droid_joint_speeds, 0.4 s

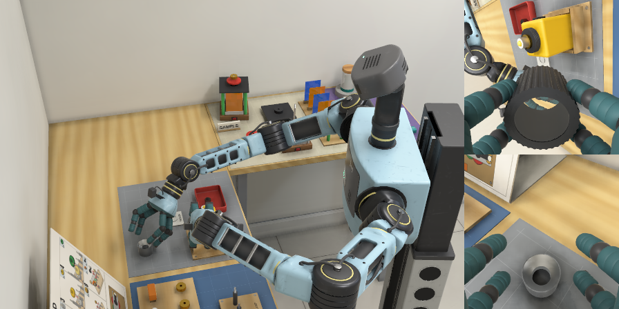R joints 57 17 -57 62 -107 42 -116, 680 5 64, 50 64 -58, 79 -61 0, 57, tips 19 -37 131, 19 36 131, -19 37 131, -19 -37 131. L joints 116 61 -115 106 -43 46 119, 509 123 222, 20 -74 -64, 2 66 -75, 39, tips 19 27 130, 19 -27 130, -19 -26 130, -19 26 131. Torso joints 643. Base. Camera 379 1243 1302, 3 -79 -61, -100 -3 -1

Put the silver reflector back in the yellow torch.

[-0.01, -0.15, 0.00, -0.26, 0.07, -0.09, -0.19, 0.49, 0.000, 0.000, 0.000, 0.000, 0.000, 0.000, 0.000, 0.000, 0.000, 0.000, 0.000, 0.000, 0.00, 0.00, 0.00, 0.00, 0.00, 0.00, 0.00, 0.79, 0.000, 0.000, 0.000, 0.000, 0.000, 0.000, 0.000, 0.000, 0.000, 0.000, 0.000, 0.000, 0.000, 0.000, 0.000, 0.000]
